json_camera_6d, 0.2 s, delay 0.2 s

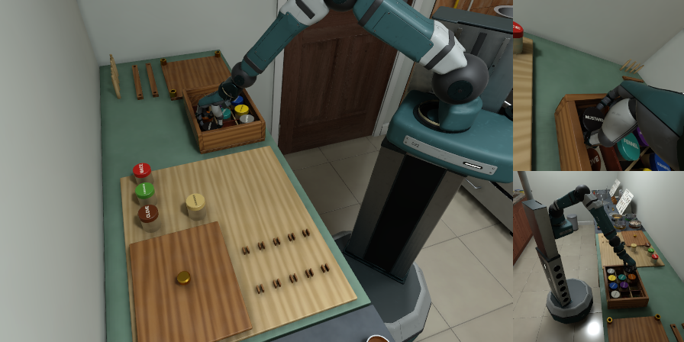R -158 -155 1154, -7 77 63, -88 -35 32, 34, tips 15 13 124, 15 81 126, 6 44 72. Base. Camera 767, 1 -72 -70
{"arm": {"position": [-0.158, -0.155, 1.154], "rotation": [-0.470, 0.534, -0.703, -0.879, -0.350, 0.322], "gripper": 0.034, "thumb": [0.015, 0.013, 0.124], "index": [0.015, 0.081, 0.126], "middle": [0.006, 0.044, 0.072]}, "base": [0.000, 0.000, 0.000]}

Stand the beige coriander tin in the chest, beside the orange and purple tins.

{"arm": {"position": [-0.158, -0.168, 1.133], "rotation": [-0.462, 0.537, -0.706, -0.884, -0.345, 0.317], "gripper": 0.040, "thumb": [0.015, 0.009, 0.124], "index": [0.015, 0.086, 0.126], "middle": [0.006, 0.044, 0.073]}, "base": [0.000, 0.000, 0.000]}
